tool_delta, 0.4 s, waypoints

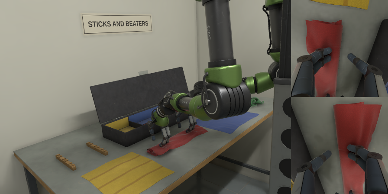R 168 460 1152, -13 98 13, 68 18 -71, 40, tips 0 -29 145, 12 28 146, -12 28 146. L 23 460 1014, -13 98 13, -68 -19 71, 40, tips 0 29 145, 12 -28 147, -12 -28 147. Base. Camera 1295, -2 24 97, 100 8 0

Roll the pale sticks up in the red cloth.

R501501497500500500492t500505500i500497500m500496500 L500499497500500500491t500495500i500505500m500505500 B500500500
